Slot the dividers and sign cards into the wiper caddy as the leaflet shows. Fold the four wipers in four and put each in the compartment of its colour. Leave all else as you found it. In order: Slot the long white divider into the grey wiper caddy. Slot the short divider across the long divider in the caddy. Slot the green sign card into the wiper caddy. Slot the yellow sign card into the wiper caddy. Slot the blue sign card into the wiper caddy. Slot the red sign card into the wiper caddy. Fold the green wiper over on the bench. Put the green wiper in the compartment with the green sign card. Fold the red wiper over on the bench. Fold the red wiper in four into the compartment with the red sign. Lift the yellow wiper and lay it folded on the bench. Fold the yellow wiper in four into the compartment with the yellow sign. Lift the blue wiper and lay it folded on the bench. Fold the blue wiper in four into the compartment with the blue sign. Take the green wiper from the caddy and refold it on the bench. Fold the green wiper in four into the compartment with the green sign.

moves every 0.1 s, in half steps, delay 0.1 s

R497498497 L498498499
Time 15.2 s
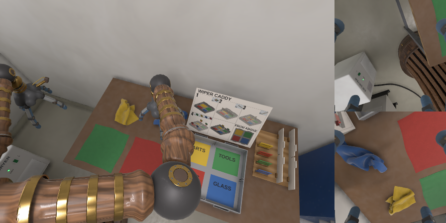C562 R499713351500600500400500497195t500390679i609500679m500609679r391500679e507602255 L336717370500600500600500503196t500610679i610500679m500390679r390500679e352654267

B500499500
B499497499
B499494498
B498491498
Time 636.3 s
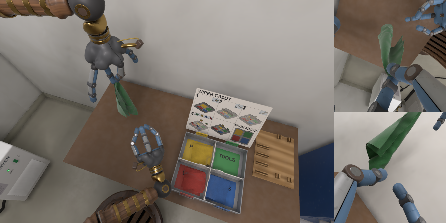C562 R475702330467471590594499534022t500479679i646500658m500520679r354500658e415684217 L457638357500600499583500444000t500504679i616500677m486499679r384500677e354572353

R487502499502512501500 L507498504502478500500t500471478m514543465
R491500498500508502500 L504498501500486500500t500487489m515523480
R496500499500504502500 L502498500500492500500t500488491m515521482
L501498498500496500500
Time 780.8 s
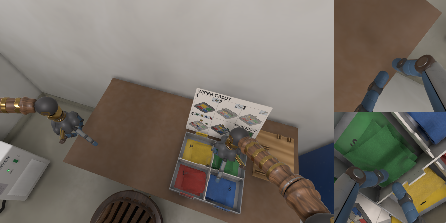C562 R582752313500600500405500532016t500482679i646500657m500518679r354500658e594620229 L381735342500600500446500416016t500518679i646500658m500482679r354500657e288624315

R500448498e507468494
R501446496e506466492
R502448491e506470490
R509450486e507468484
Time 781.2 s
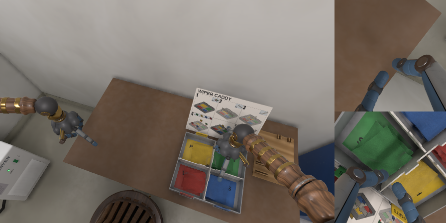C562 R582740312500600500405500532016t500482679i646500657m500518679r354500658e596612226 L381735342500600500446500416016t500518679i646500658m500482679r354500657e288624315

R516454482e506470482
R519458475e506470474
R524462470e505476470
R524464470e504478472
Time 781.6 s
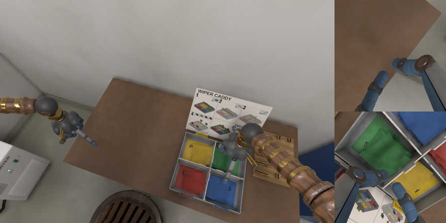C562 R587731307500600500405500532016t500482679i646500658m500518679r354500658e598605219 L381735342500600500446500416016t500518679i646500658m500482679r354500657e288624315

R526464469e503476470
R524464470e503476469
R523464468e504472472
R525462467
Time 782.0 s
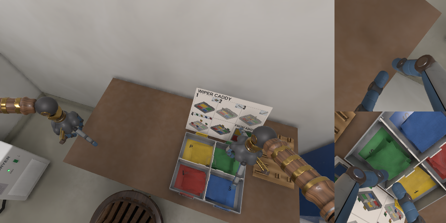C562 R593723301500600500405500532016t500482679i646500658m500518679r354500658e599598211 L381735342500600500446500416016t500518679i646500658m500482679r354500657e288624315

R526464469
R524464470
R522464470
R522466472
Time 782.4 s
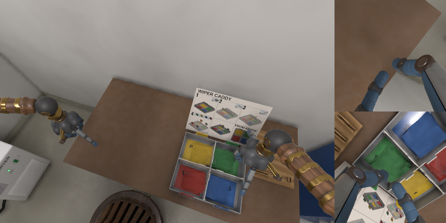C562 R599715294500600500405500532016t500482679i646500658m500518679r354500658e598593203 L381735342500600500446500416016t500518679i646500658m500482679r354500657e288624315

R517474476
R512482483e498484492
R506486490
R501492494
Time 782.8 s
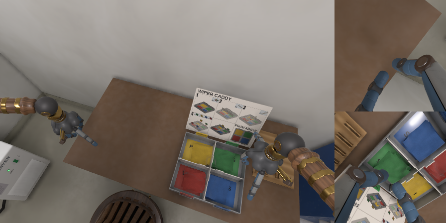C562 R602711291500600500405500532016t500482679i646500658m500518679r354500658e598589200 L381735342500600500446500416016t500518679i646500658m500482679r354500657e288624315

hold
hold
Ri499500501
Rt500507499i485501512m500502502r513500510
Rt500525492i450502529m500504504r550502529
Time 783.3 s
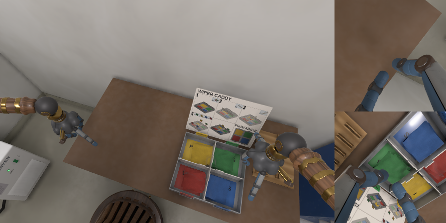C562 R602711290500600500405500532015t500484679i643500660m500519680r357500660e598589199 L381735342500600500446500416016t500518679i646500658m500482679r354500657e288624315

Rt500535488i416504532m500510508r585503532
Rt500536483i408504520m499511508r593503521
Rt500523487i436503506r564502506
Rr532501499
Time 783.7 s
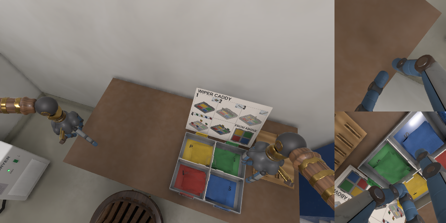C562 R602711290500600500405500532000t500524663i549505692m499532689r451503692e598589199 L381735342500600500446500416016t500518679i646500658m500482679r354500657e288624315

Rt500501500i486501498r514500498
Rt500497502i488499495m500489495r512499495
Rt500494504i488497482m501492482r512498482
Rt500480513i494496460m501497460r506497460
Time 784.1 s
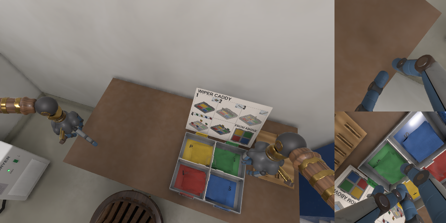C562 R602711290500600500405500532000t500523664i527504684m499527685r472502684e598589199 L381735342500600500446500416016t500518679i646500658m500482679r354500657e288624315

Rt500484511i506496451m501506450r494498451
Rt500478514i511498463m501504457r489499463
Rt500490506m500504477
Rt500494503i505500494m500504494r495500494
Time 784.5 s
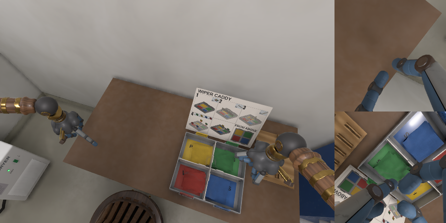C562 R602711290500600500405500532011t500502678i532500634m500533634r468500634e598589199 L381735342500600500446500416016t500518679i646500658m500482679r354500657e288624315

Rm500502498
L498498499
R494494493 L495494497
R491490488 L490486494
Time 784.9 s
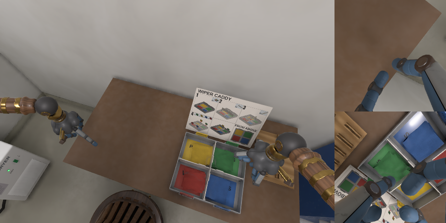C562 R602711290500600500405500532015t500500679i534500632m500534632r466500632e598589199 L381734342500600500446500416016t500518679i646500658m500482679r354500657e287624314

R484482477 L481472490
R478474466 L474460487
R473468457 L470452485
R470466452e491468461 L465448482
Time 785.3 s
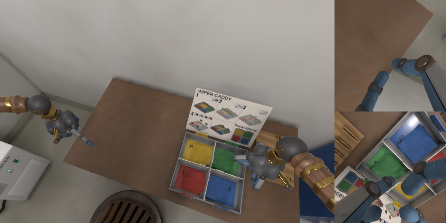C562 R598706283500600500405500532015t500500679i534500632m500535632r466500632e597584192 L376726339500600501446501416016t500518679i646500658m500482679r354500657e282617310

R468464450e489464462 L465446482
R468466452e487466462 L465444483
R471468453e486470458 L465446483
R470466452e484472457 L465446483
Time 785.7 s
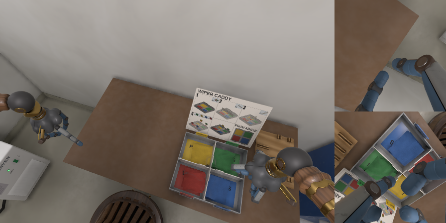C562 R591698273500600500405500532015t500500679i534500632m500535632r466500632e594576182 L368714335500600501446501416016t500518679i646500658m500482679r354500657e276606302

R470464452e482466457 L467444483
R470466452e479464464 L467446481
R473470455 L470450485
R475474463 L474458486
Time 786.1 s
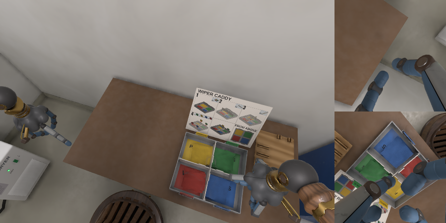C562 R585691262500600500405500532015t500500679i534500632m500535632r466500632e589568172 L361702332500600501446501416016t500518679i646500658m500482679r354500657e271595293

R482480475 L479470490
R491490486 L488484494
R496496493 L495494497
L498498499
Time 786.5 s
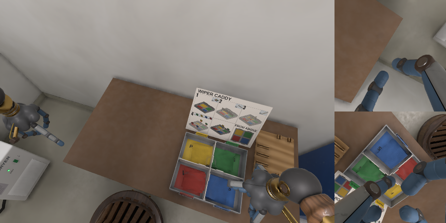C562 R583688259500600500405500532015t500500679i534500632m500535632r466500632e587566168 L359698330500600501446501416016t500518679i646500658m500482679r354500657e269591289

hold
hold
hold
hold
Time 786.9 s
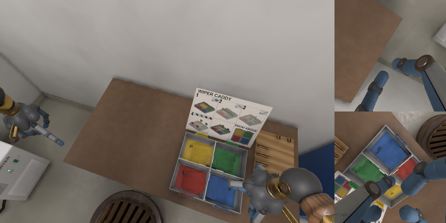C562 R583688259500600500405500532015t500500679i534500632m500535632r466500632e587566168 L359697330500600500446500416016t500518679i646500658m500482679r354500657e269591289

hold
L498500499
hold
R497498497
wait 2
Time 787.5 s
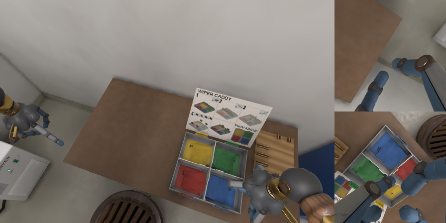C562 R583688258500600500405500532015t500500679i534500632m500535632r466500632e587566168 L358698330500600500446500416016t500518679i646500658m500482679r354500657e269591289

Rt500494503i501500505m500501505r499500505
Rt500467511i511500525m500511525r489500525
Rt500429511i540500544m500540544r460500544
Rt500416501i559500539m500559539r441499539
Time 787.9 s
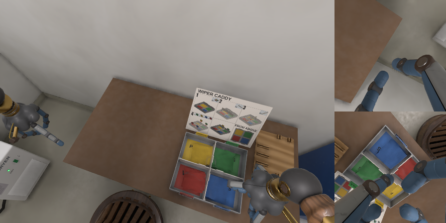C562 R583688258500600500405500532042t500479687i540500650m500540649r460501650e587566168 L358698330500600500446500416016t500518679i646500658m500482679r354500657e269591289

Rt500426489i557500520m500556520r443499520
Rm500533504
Rt500481493i519500498m500519499r481500498
hold
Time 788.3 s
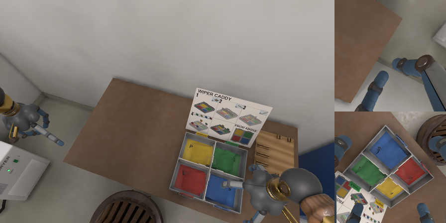C562 R583688258500600500405500532190t500393680i603501680m500602680r397500680e587566168 L358698330500600500446500416016t500518679i646500658m500482679r354500657e269591289

Rm500505499
hold
hold
Lt500505502i499500502m500495502r502500502
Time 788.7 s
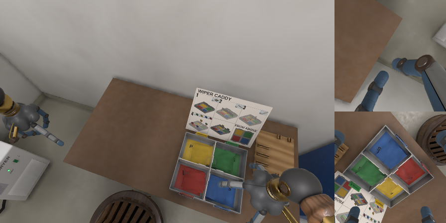C562 R583688258500600500405500532195t500390679i609501679m500610679r390500679e587566168 L358698330500600500446500416016t500518679i646500658m500482679r354500657e269591289

Lt500527508i490500508m500473508r510500508
Lt500556509i477500516m500441508r523500516
Lt500566502i469500518m500429502r530500517
Lt500556495i478500511m500436493r526500513
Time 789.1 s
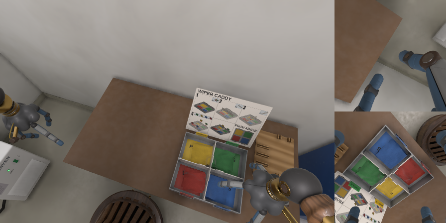C562 R583688258500600500405500532195t500390679i609501679m500610679r390500679e587566168 L358698330500600500446500416097t500559688i628500672m500443688r369500669e269591289

Lt500539491i487500504m500460491
Lm500480493
hold
hold
